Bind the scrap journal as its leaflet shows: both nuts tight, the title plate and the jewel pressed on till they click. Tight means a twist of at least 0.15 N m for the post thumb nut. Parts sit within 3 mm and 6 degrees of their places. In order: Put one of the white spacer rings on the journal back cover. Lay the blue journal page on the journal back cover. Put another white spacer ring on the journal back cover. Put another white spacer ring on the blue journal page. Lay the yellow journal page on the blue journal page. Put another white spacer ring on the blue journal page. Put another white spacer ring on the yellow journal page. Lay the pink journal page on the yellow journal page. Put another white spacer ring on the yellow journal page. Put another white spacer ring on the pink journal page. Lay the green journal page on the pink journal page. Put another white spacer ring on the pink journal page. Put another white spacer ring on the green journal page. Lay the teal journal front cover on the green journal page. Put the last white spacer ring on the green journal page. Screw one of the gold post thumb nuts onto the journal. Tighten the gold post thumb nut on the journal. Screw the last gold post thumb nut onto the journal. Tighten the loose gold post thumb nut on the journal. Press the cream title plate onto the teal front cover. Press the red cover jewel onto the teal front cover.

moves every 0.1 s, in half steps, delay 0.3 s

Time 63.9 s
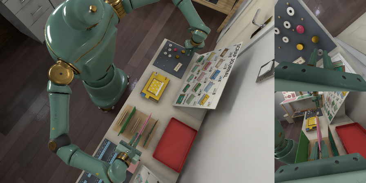C572 R502693260544550575587498451007e412677248 L587724394500600500600500504019e544649448

R503488537524510524500 L428476420498528501500
R501500535527512525500 L427476420498528501500
R501504535525512526500 L427476420499530503500
R501504537525512526500 L427478420501530502500
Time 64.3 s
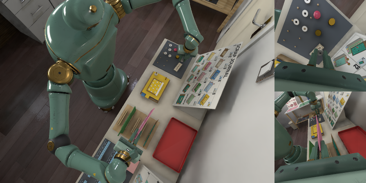C572 R502680265542547578583514447007e414673248 L572717377500600501599500483019e544644441

R503502537525512526500 L430482424500528500500
R503504535525512526500 L443492438498522501500e491486444
R503504535524510524500 L459500456498516501500e493494458
R500500521514506512500 L478502478
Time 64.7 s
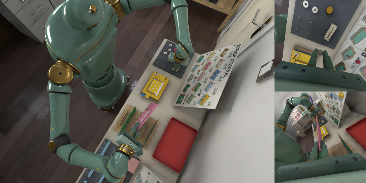C572 R502680273540540582573540445007e413676248 L556712358500600501592500461019e544640427

hold
R499498503500500500500
hold
R500498500 L500500500500502500500
